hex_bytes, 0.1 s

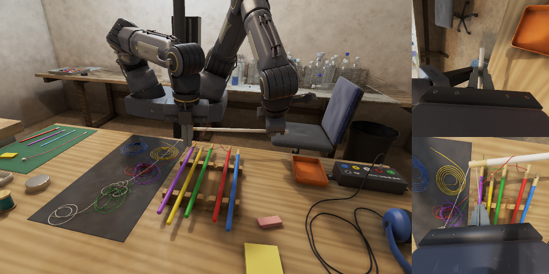R -45 289 557, 0 100 10, 100 1 -3, 0. L 211 285 637, 19 79 58, -3 60 -80, 9. Camera 368, 1 44 90, 100 -2 0

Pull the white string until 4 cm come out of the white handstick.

7F37E47F87EA8068ABFFF82B8B37CB7B483B8A0F10
